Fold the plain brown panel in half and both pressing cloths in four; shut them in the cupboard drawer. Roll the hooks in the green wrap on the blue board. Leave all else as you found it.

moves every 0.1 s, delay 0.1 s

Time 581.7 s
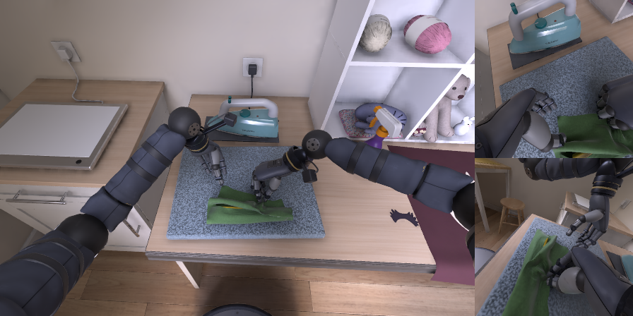C550 R517641331491596474402497521000t515540626i521553626m504550626r488547622l473549610e603581290 L486634345529583453500451413050t515486624i521421625m504420625r487420622l473418609e421606288 E500550

R502491503504500500500
R502489504505500500500
R503489504505501500500
R503487504506501501500
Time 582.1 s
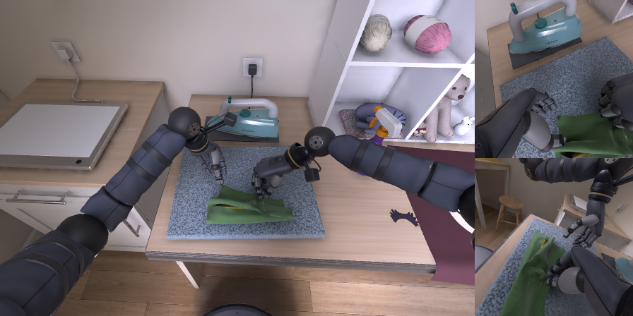C550 R517638332491597479402495521000t515540626i521553626m504550626r488547622l473549610e605579290 L486634345530583453500451413050t515486624i521421625m504420625r487420622l473418609e421606288 E500550

R503486504507500501500
R503486504508500501500
R503486504508501501500
R503487503508501500500
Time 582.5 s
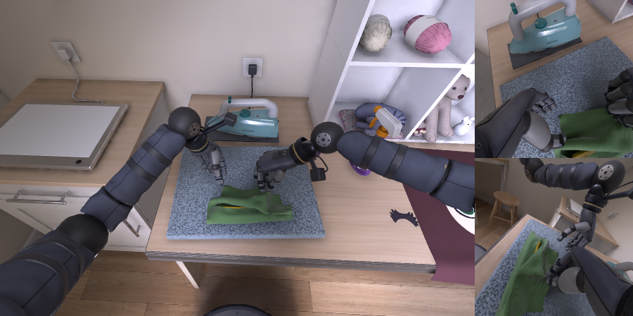C550 R519632334490599490403492521000t515540626i521553626m504550626r488547622l473549610e608577288 L486634345530583453500451413050t515486624i521421625m504420625r487420622l473418609e421606288 E500550

R503487503508500500500
R501492502505500501500
hold
R500500500
